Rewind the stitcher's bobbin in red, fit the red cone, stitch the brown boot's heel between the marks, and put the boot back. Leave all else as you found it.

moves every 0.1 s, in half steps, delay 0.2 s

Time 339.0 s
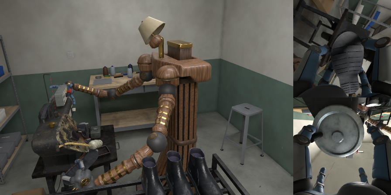C521 R322655682513500401569428508195t500385677i610500679m500610679r390500679e409690773 L382736535447530579417463458096t500578678i539493678m502462678r425512678e508667511

R534450508t500506503e503492514 L479466504480516522500t502465495
R541458511t500507503 L482466507481516520500t502465495
R546466510t500508504 L486470507484512517500t502465495
R544474510t500509504 L492478508488510514500t502465495m487540477r538465491
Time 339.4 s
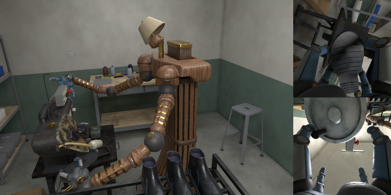C521 R325640683512501401570429508195t500385676i610500679m500610679r390500679e408685777 L378732535449531580419452467096t500578678i539493678m503462678r425512678e504666512

R527486507 L500486506t502465495
R512496503t500506502 Lt502465495
R504500502 Lt502465495
Rt500503501 Lt502465495m486540477
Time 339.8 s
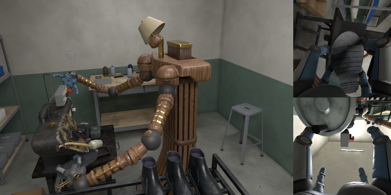C521 R332635684511501401571430507195t500391680i610500679m500610679r390500679e411687780 L375728535451532581422443475096t500578678i539493678m503462678r426512678e501664512

Lt502465495
Rt500501501 Lt502465495
R512500503 Lt502465495
R546500510t500501500e519520512 Lt502465495
R580506516e542542524 L505498504t502465495r538465491
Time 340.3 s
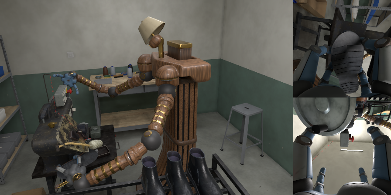C521 R332635684512501401571430508195t500392680i610500679m500610679r390500679e411687779 L375728535451532581422443475096t500578678i539493678m503462678r426512678e501664512

R592528519e557560520 Lt502465495
R581552519e560568506 L505496504t502465495m486540477
R555578514t500499500e557566494 L504498506497502501500t502465495
R529594508e547558485 L504498506t502465495m485540477
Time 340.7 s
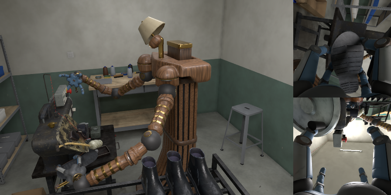C521 R345637687511501401571430507195t500393680i610500679m500610679r390500679e420696784 L375728535451532581422443475096t500578678i539493678m503462678r426512678e501664512

R499594502t500497499e526540479 Lt502465495
R471590497e504520476 Lt502465495
R443572491t500495498e475494477 Lt502465495
R424552485t500493497e454472476 Lt502465495
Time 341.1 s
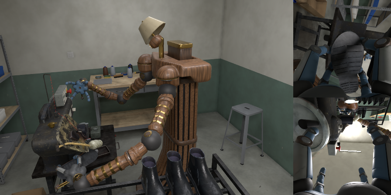C521 R352655688511500401571430508195t500394680i610500679m500610679r390500679e431709781 L375728535451532581422444474096t500578678i539493678m503462678r426512678e501665512

R412520483t500492497e436450477 Lt502465495
R409492484t500490497e425436477 Lt502465495
R418458488e426428480 Lt502465495
R434432487t500495498e433426483 Lt502465495
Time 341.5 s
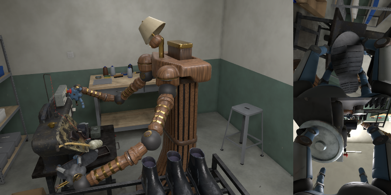C521 R337667685513500401570429509195t500393680i610500679m500610679r390500679e423704776 L375728535451532581422444474096t500578678i539493678m503462678r426511678e500665512

R460412492e447432491 Lt502465495m484540477r539465491
R486404498e462444497 Lt502465495
R509414504t500503501e479464504 L507492505495502502500t502465495
R524432506t500505502e492480508 L506490507494504504500t502465495
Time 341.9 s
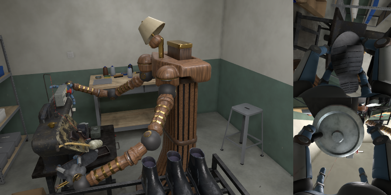C521 R322655682513500401569428508195t500384676i610500679m500610679r390500679e409690774 L375728535451532581421444475096t500578678i539493678m503462678r426511678e501665512

R533448509t500507503e502494512 L507490509494504504500t502465495
R541456511t500508503e506500511 L509490510494504504500t502465495
R546466510t500508504e511508511 L510490508496504505500t502465495
R543474511t500509504e511510509 L508492508496504505500t502465495
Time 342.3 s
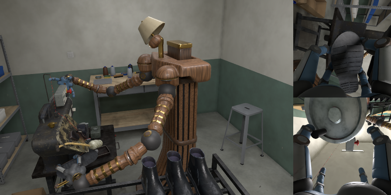C521 R324640683512501401570429507195t500384676i610500679m500610679r390500679e408685777 L375727535451532581422442476096t500578678i539493678m503462678r426512678e501664512

R527488507e504506502 L508494508t502465494
R512496503t500506502e497500497 Lt502465494
Lt502465494m483540476
Lt502465495
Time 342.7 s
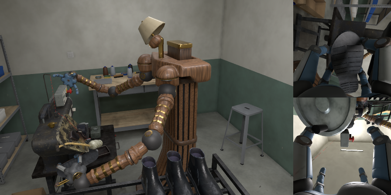C521 R332635684511501401571430507195t500391679i610500679m500610679r390500679e411687780 L375726536451532581423440477096t500578678i539493678m503462678r426511678e502664511

Rt500502501 Lt502465495
Lt502465494
R512500503t500501500 Lt502465494
R546500510 L505498504t502465494
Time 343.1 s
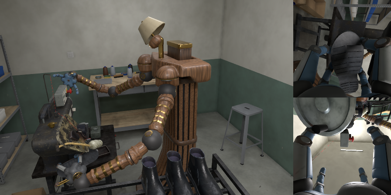C521 R332635684512501401571430508195t500392680i610500679m500610679r390500679e411687780 L375726536451532581423440477096t500578678i539493678m503462678r426511678e502664511

R579506518t500501500e542542520 Lt502465495m482540476
R592528519t500501501e557558520 Lt502465495
R581552519e562566508 Lt502465495
R556578512e555566493 Lt502465495
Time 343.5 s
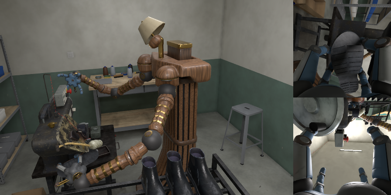C521 R343636686511501401571430508195t500392679i610500679m500610679r390500679e416692783 L375727536451532581423440477096t500577678i539493678m503462678r426511678e502664512

R529592508t500499499e546558484 Lt502465495
R497596501t500498499e526540479 Lt502465495
R471588497t500496498e504520476 Lt502465495
R443572491e475494477 Lt502465495
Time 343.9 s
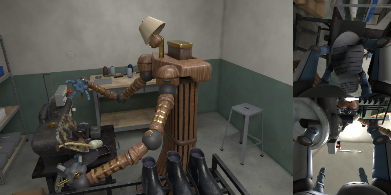C521 R353653688511500401571430508195t500395680i610500679m500610679r390500679e430706783 L375727536451532581423440477096t500577678i539493678m503462678r426511678e502664512

R424552485t500492497e453472478 Lt502465495
R412522483t500491497e434450477 Lt502465495
R409492484t500490496e426436475 Lt502465495
R417458485e425428477 Lt502465495
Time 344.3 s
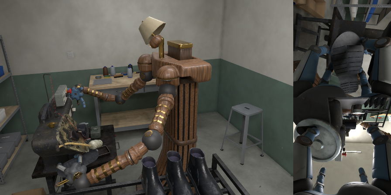C521 R339667686513500401570430509195t500395680i610500679m500610679r390500679e427707778 L375727536451532581423440477096t500577678i539493678m503462678r426511678e502664512

R434432487t500495498e433426483 Lt502465495m481541476
R462412493t500498500e447434491 Lt502465495
R486402498t500502501e464444498 Lt502465495
R507416503t500505502e481464505 Lt502465495
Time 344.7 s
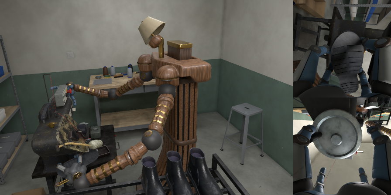C521 R322658682513500401569428509195t500385676i610500679m500610679r390500679e412693774 L375727536452532581423440477096t500577678i539493678m503462678r426511678e502664512

R524434506t500507503e492480510 L508496506t502465495
R536450508t500507503 L510496506t502465495
R541454511t500508503 Lt502465495
R546464510t500509504 L510496508t502465495
